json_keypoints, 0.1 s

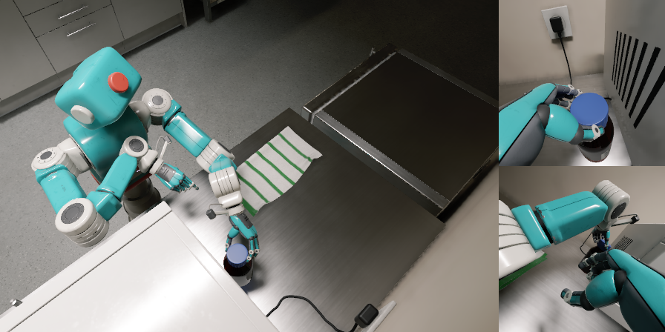R 285 82 1019, 31 42 -86, 94 2 35, 23, tips 10 9 82, 10 53 83, 4 29 49, -7 27 44, -15 26 39. L 511 46 1034, 27 -63 -73, -92 -39 -1, 40, tips 10 -6 82, 14 -55 83, 2 -56 83, -8 -52 80, -18 -52 72. Camera 735 -118 1798, -42 37 -83, 67 74 -1
{"right": {"points": [248.6, 31.8, 1122.1, 265.3, 81.5, 1012.1, 305.4, 82.4, 1026.9], "thumb": [9.8, 8.5, 81.8], "index": [9.8, 53.4, 82.6], "middle": [4.4, 28.9, 48.6], "ring": [-6.9, 26.7, 43.7], "little": [-14.6, 25.6, 39.1]}, "left": {"points": [477.9, 121.4, 1121.1, 483.0, 34.0, 1033.8, 538.2, 57.1, 1034.4], "thumb": [9.6, -6.1, 82.3], "index": [14.0, -55.5, 82.8], "middle": [2.2, -56.2, 82.6], "ring": [-8.3, -52.1, 80.4], "little": [-18.2, -52.3, 72.2]}}

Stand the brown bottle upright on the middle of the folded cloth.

{"right": {"points": [248.4, 31.7, 1122.2, 265.0, 81.4, 1012.1, 305.4, 82.3, 1027.1], "thumb": [9.7, 8.7, 81.8], "index": [9.9, 53.6, 82.7], "middle": [4.4, 28.8, 48.6], "ring": [-6.9, 26.7, 43.8], "little": [-14.4, 25.6, 39.1]}, "left": {"points": [477.9, 121.8, 1137.1, 490.4, 37.4, 1049.9, 531.0, 54.5, 1050.3], "thumb": [12.8, -40.9, 70.7], "index": [13.4, -34.0, 77.8], "middle": [3.0, -43.7, 79.6], "ring": [-8.1, -46.9, 79.5], "little": [-18.2, -50.3, 72.2]}}
